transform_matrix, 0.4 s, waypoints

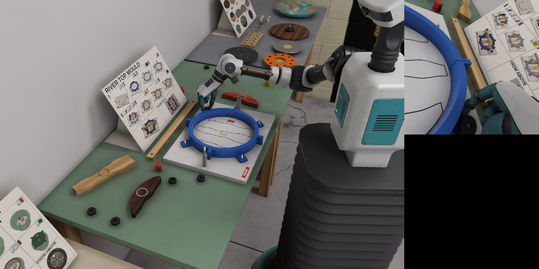R 482 -464 51, 0 0 -100, 91 42 0, 14, tips 1 27 125, 28 66 126, 6 45 70, -10 42 62, -21 41 56. Base. Camera 442 907 970, 4 -79 -61, -100 -4 -1
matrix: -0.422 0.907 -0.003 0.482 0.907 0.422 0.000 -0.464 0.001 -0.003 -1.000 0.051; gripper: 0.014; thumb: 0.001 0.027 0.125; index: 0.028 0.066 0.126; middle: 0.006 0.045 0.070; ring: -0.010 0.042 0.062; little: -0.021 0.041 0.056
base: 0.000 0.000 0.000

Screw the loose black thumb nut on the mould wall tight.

gripper: 0.000; thumb: 0.009 0.043 0.124; index: 0.024 0.049 0.123; middle: 0.006 0.045 0.069
